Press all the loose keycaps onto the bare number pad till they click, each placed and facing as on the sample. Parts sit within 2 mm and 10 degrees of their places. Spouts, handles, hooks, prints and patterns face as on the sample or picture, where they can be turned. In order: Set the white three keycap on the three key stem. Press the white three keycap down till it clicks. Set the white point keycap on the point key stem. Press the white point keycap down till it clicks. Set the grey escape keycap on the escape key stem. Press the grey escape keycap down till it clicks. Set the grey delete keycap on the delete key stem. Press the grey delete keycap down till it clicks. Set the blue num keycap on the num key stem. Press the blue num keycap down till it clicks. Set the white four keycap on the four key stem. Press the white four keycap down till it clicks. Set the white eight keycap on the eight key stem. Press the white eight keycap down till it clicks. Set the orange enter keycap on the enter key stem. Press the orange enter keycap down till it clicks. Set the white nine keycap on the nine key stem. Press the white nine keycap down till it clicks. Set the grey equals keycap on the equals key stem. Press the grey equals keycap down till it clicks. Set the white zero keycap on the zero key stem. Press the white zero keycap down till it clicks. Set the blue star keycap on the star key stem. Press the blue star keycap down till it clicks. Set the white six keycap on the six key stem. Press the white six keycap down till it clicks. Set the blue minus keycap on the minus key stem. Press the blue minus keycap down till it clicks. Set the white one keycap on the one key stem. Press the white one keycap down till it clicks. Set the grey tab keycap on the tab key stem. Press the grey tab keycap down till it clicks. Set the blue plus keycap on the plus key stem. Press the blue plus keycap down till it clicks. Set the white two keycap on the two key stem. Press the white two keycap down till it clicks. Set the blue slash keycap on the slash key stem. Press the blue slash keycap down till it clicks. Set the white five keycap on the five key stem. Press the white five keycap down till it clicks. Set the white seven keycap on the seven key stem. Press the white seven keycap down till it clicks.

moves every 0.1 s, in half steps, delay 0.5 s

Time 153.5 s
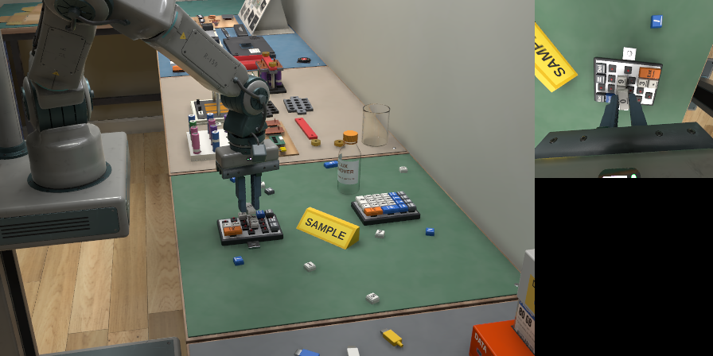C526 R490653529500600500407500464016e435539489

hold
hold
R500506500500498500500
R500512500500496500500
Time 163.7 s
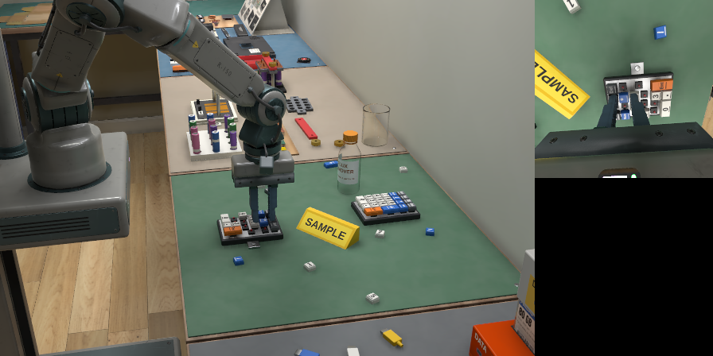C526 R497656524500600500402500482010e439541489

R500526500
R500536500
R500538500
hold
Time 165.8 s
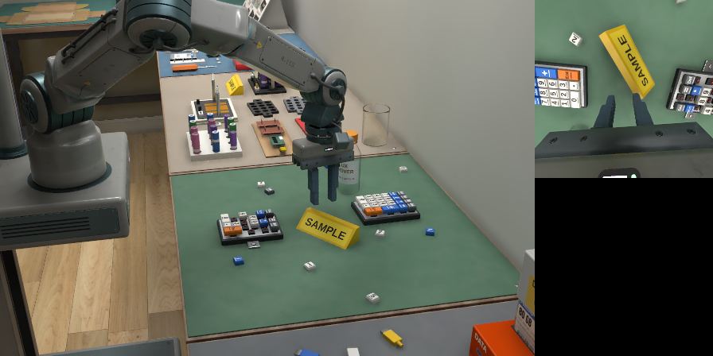C526 R530652537503600494409500459028e462553499

R580498592491442484500
R571498599491438482500
R560504605493436480500
R547514604495436479500
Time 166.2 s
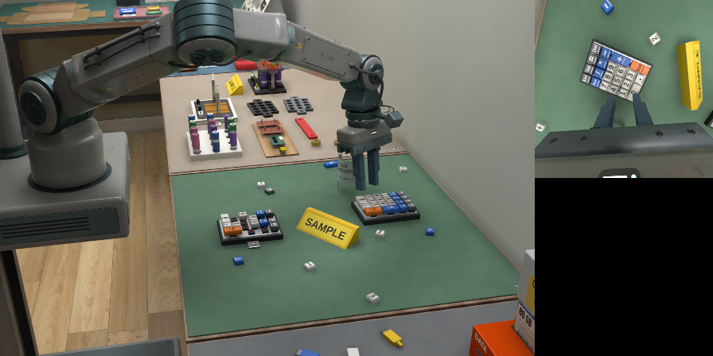C526 R553651550511599488426500433028e477562512

R531526589497444482500
R519532570499456486500
R510528544500470490500
R504520522501484494500
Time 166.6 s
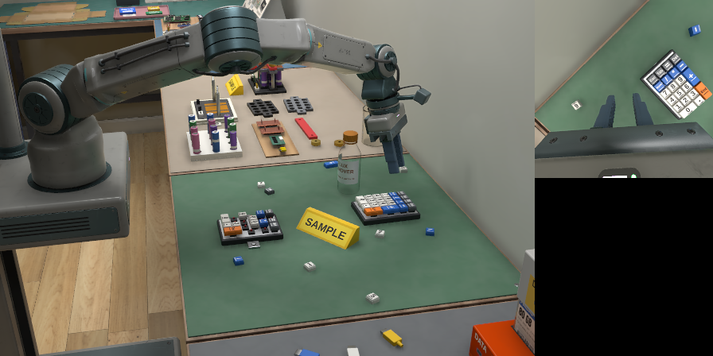C526 R568650567524596488454500411028e485570527

R500510507
hold
hold
hold
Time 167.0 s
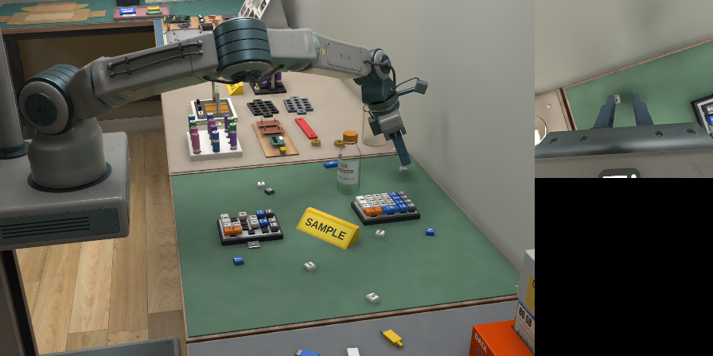C526 R577654587539592497495500400028e489577534

hold
R502510499
R503518498
R503518498
R500512497
hold
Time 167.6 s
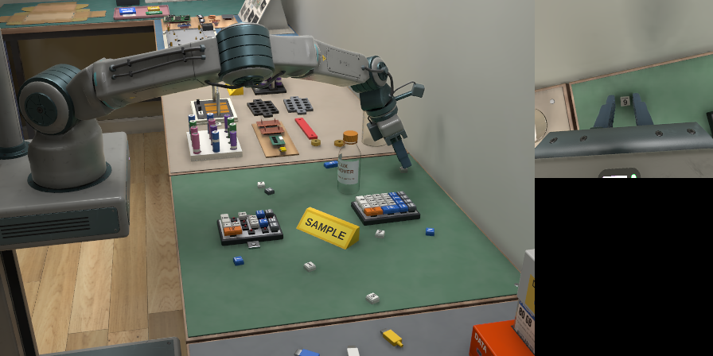C526 R578658591542591502505500400028e490579534

R500504500500500500484
hold
hold
hold
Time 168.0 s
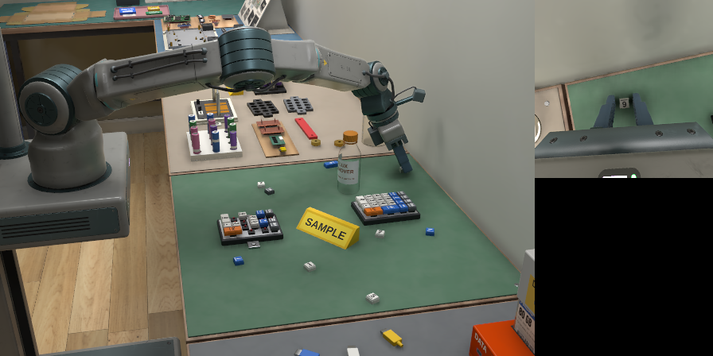C526 R578661591542591502505500400028e490580534

R497498500500500500495
R498490501
R500478500
R491466502500494500500
R477456502500484500500
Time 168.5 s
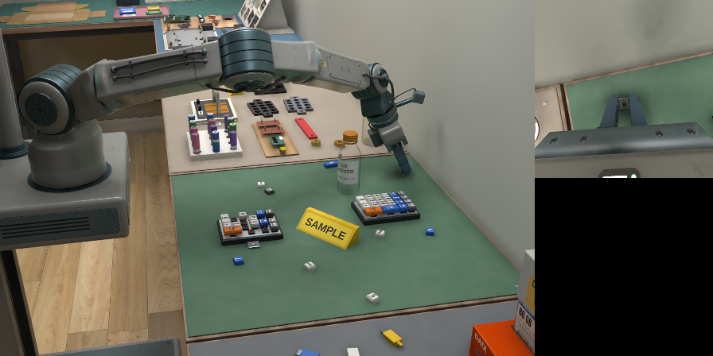C526 R578661591542591502505500400016e490581534

R456444505502466499500
R433438507500450500500
R409438505501434502500
R394446504501422502500
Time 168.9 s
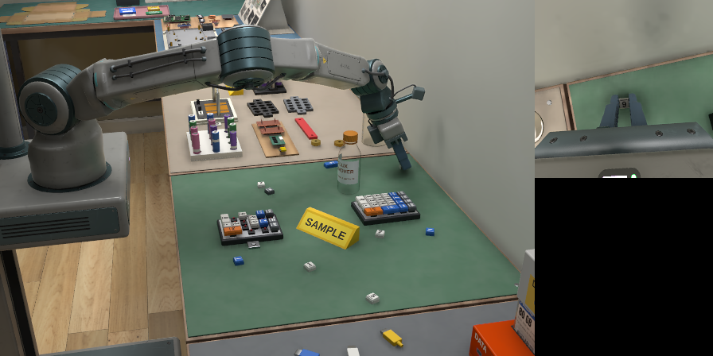C526 R578659591542591502505500400016e490579534

R385464495501416502500
R383480489501414502500
R386492480501414502500
R389498467501414502500e459520424
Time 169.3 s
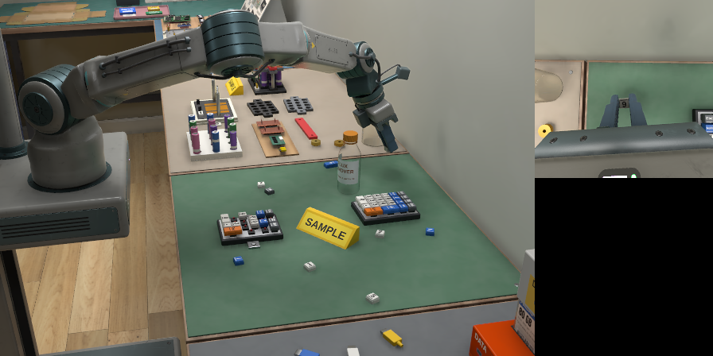C526 R569648592542590511527500404016e485571525

R394502457501412502500e457506438
R398504446500414503500e458502446
R404508437500414503500e460504452
R411514426501414502500e462498461
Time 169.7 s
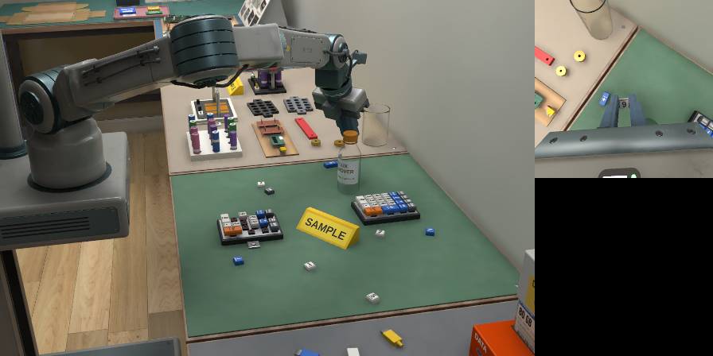C526 R546640591528590532576499435016e475568504

R418536419501414502500e470502470
R425554411501414502500e478512474
R433552405500414503500e481504481
R439534401498414501500e481498484
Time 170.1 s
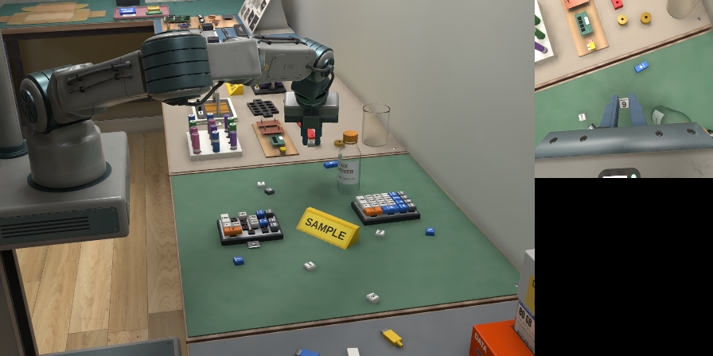C526 R521640580500591542600499500016e466570490

R447514398500414500500e477502479
R452504394500414500500e475500479
R457500395498416501500e476478491
R464500400498422501500e474474492
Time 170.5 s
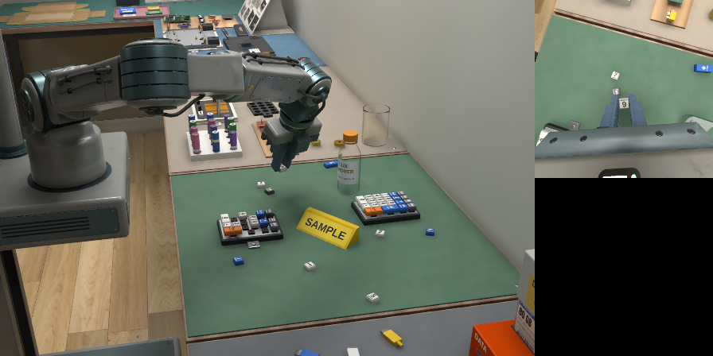C526 R504649562475590535581499559016e459571482

R473506416498434501500e476488488
R481512434500450500500
R490512460500470500500
R495510479500484500500
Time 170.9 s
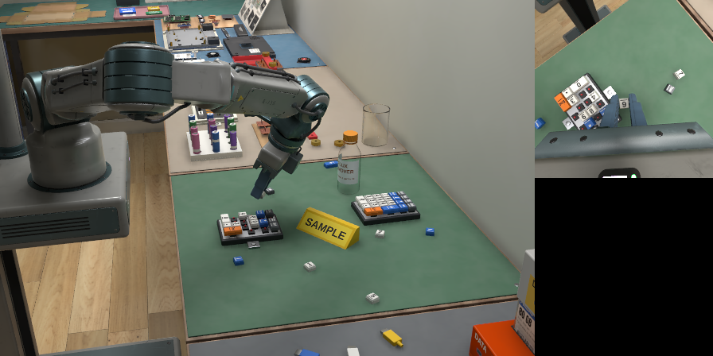C526 R494652543461591517538499593016e454571478

hold
hold
R500500500
hold
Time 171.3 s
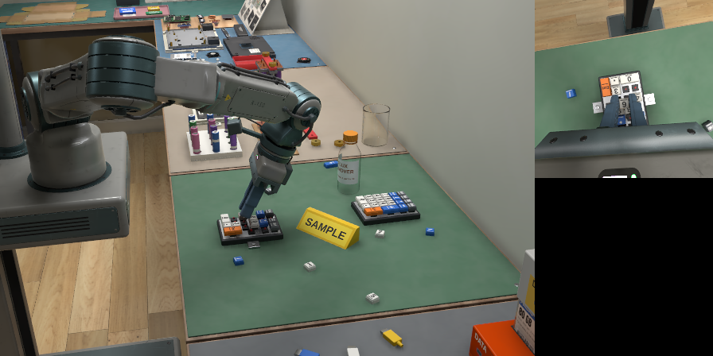C526 R488653525458590496490499599016e449569475

R500502500
R499506498499496498500
R499510496499494498500
R499512498500496500500
R500510500
hold
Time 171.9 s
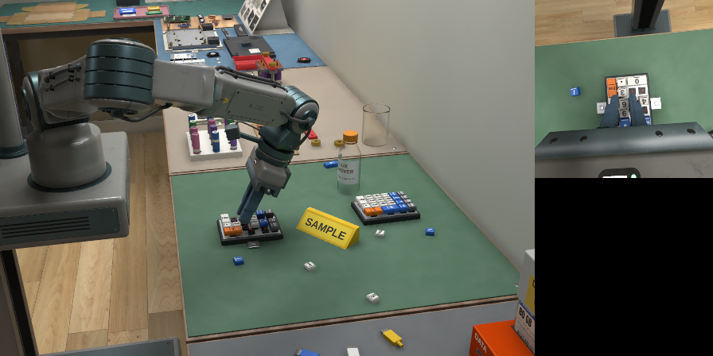C526 R487654523458590493483499599016e448569475

hold
R500500500
hold
R500500500500500500510
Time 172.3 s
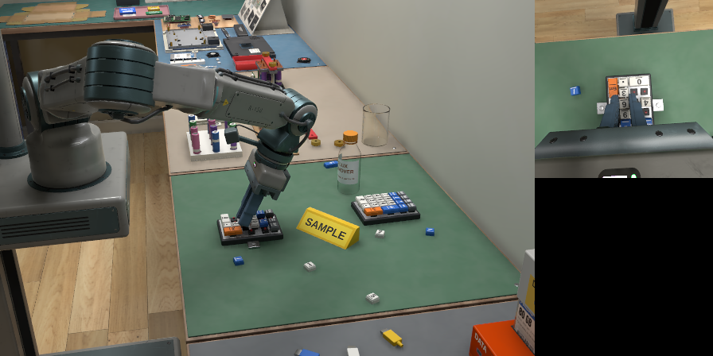C526 R487656522459591492480500598016e448570475

R500500500500500500505
hold
hold
hold
hold
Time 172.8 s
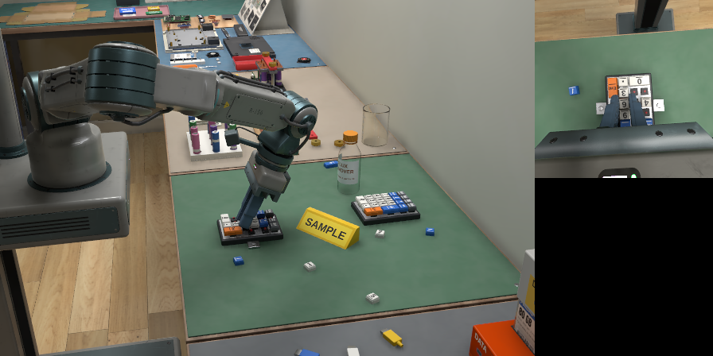C526 R487657522459591492480500598016e448571474

R500492500
R500486500
R500486500
R501490502500500497486
R505496504504500485500
R510500503506500471500
R507502502507500462500
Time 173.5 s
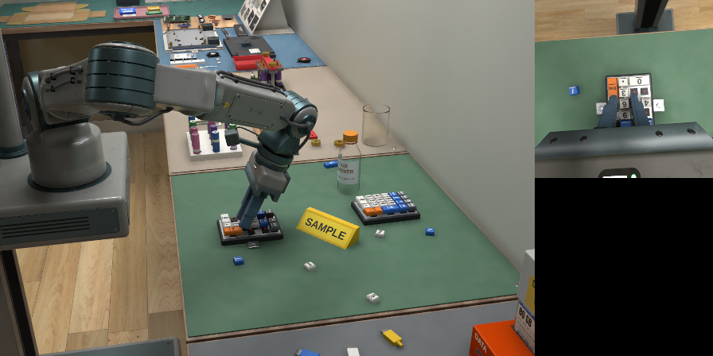C526 R487656522458591492480500598021e448570475

R502504503508500460500
R500506503509500461500
R500506500508500464500
R500506500505500476500
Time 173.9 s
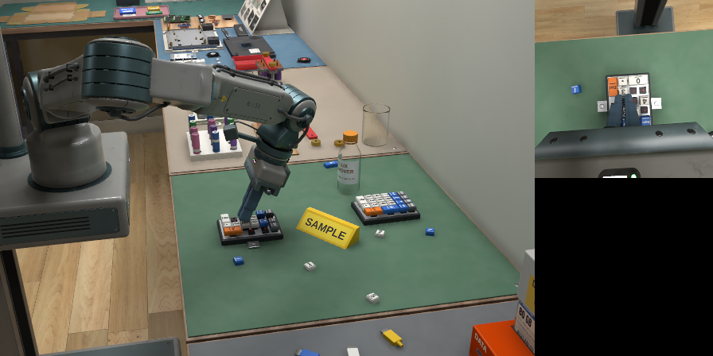C526 R488654523463592493480500598003e446568474

R500508500
R500512500
R500516500
R500528500
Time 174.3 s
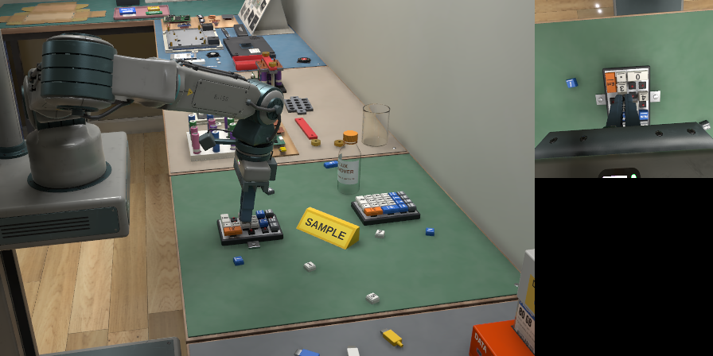C526 R488655523490599498480500598003e433566468

R500538500
R500540500
hold
hold
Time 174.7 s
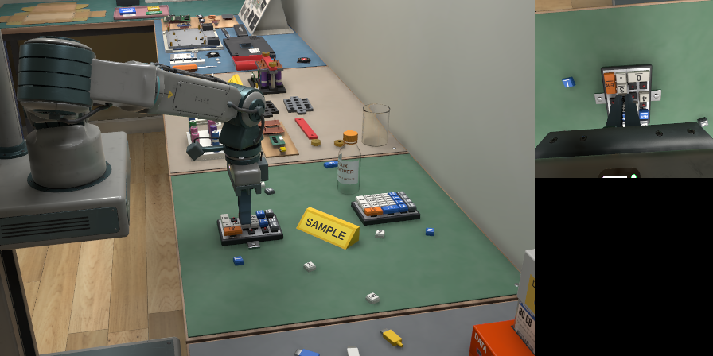C526 R488656523501600500480500598003e428566466

R500512500
R502488499
R512478499501506502500
R524480499500516500524
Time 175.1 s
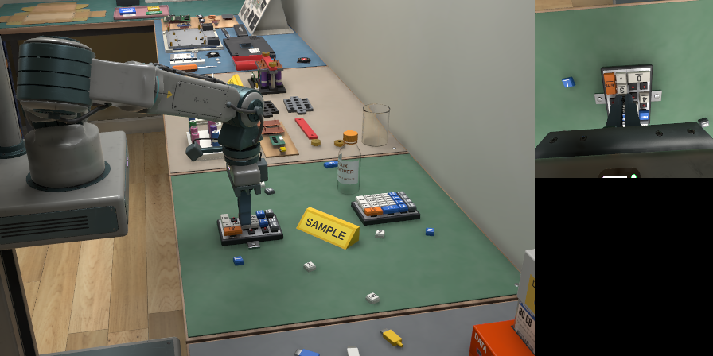C526 R488657523501600499480501598003e429566466

R550490500500534500500
R576496499500550500500
R602498497500566500500
R619500497500578500500
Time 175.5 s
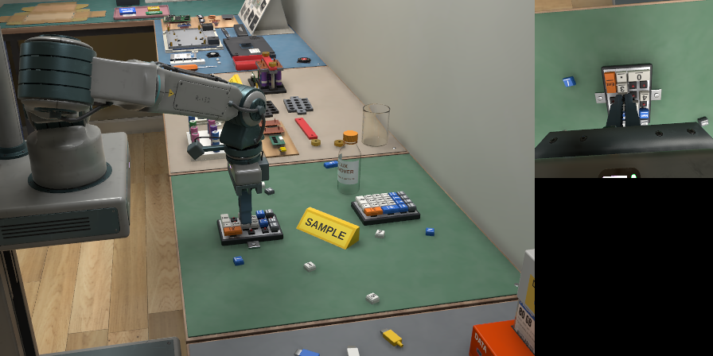C526 R489656523500600500480500598003e428566467

R628500498500584500500
R630500498499584498500
R629500497497584500500
R629500497497584500500
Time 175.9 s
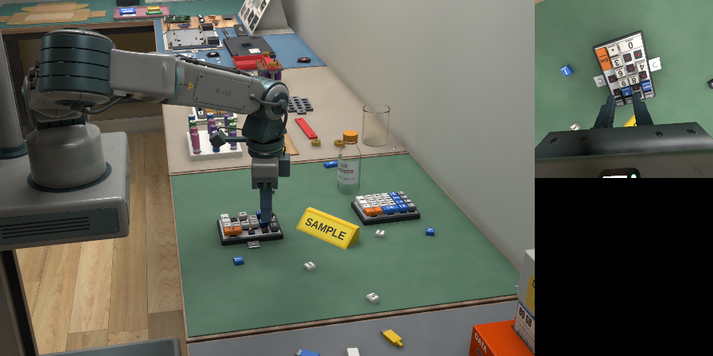C526 R501653523500600500509500600027e435564470

R629500497499584498500
R628500498499584498500
R620500498499580498500
R615502497499574498500
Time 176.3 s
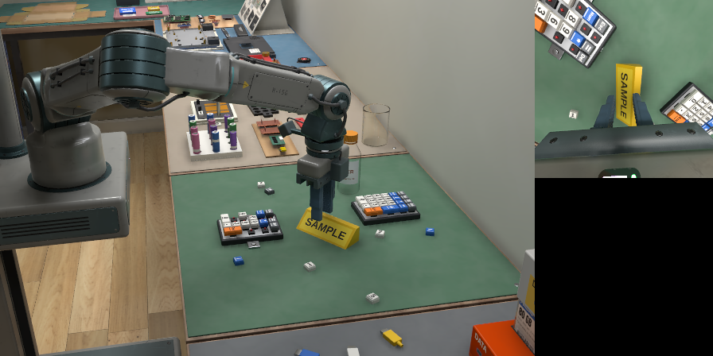C526 R528653522500600500565500576027e453567479

R598514498499562498500
R579530499499550498500
R552532499498534497500
R527526500497518500500
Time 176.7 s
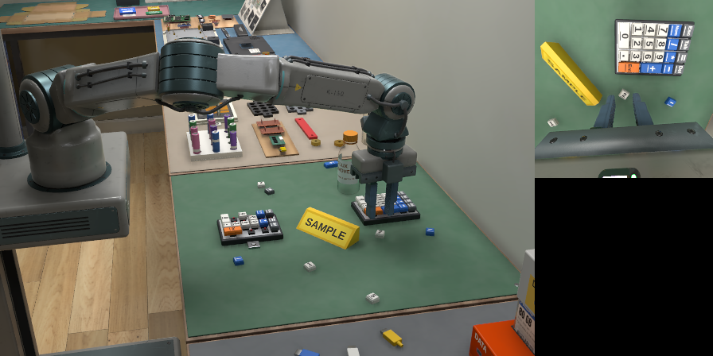C526 R555653522499600501597501524027e471575494

R512512499499508498500
hold
hold
R499500498
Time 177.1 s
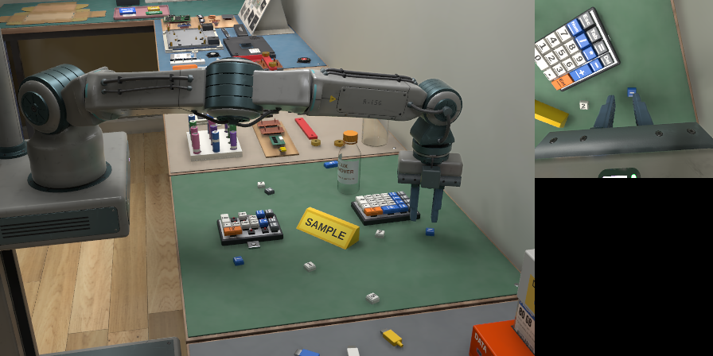C526 R573655522499600501599501485027e486588513

hold
hold
R500508500500498500500
R500516497
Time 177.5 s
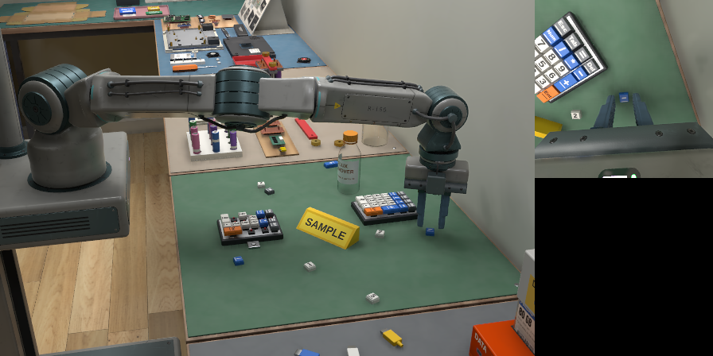C526 R577659522500600500597500476027e489593519

R500518497
R499512498
R500508500
R500504500500500500484
